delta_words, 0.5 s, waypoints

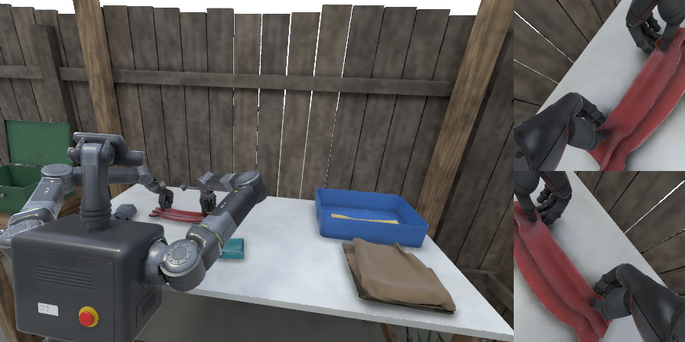R -235 620 1028, 2 99 -12, -19 13 97, 3, tips 18 37 125, 24 56 126, 2 53 126, -13 48 122, -27 50 109. L -445 621 1065, -7 99 -11, -52 -12 -85, 5, tips 17 -34 124, 22 -55 126, 2 -53 126, -13 -48 122, -27 -49 109. Base. Camera 641, 1 35 94, 100 -4 0

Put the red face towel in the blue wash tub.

R left 1 up 13 near 2 tipaway 2 tipleft 1 close 3t502537481i496479490m503488494r500499500l500500500 L left 2 up 13 near 2 tipaway 1 tipright 2 close 4t501470487i498520492m503512494r500500500l500499500
